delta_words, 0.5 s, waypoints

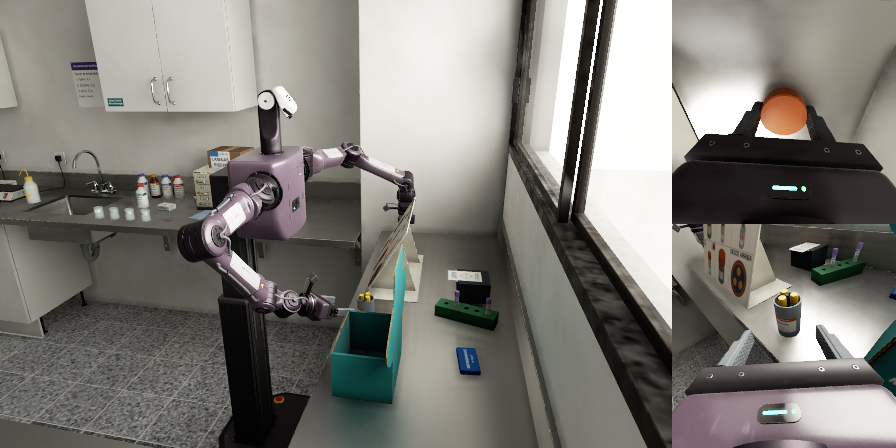R -6 749 1313, 75 36 56, 60 -1 -80, 90. L 296 819 2050, 0 100 0, 29 0 96, 61. Base. Camera 837, -1 34 94, 100 3 0

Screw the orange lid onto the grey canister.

R right 19 down 23 away 10 tipaway 3 cw 4 tipright 3 L away 1 tipaway 0 close 10 B500500499
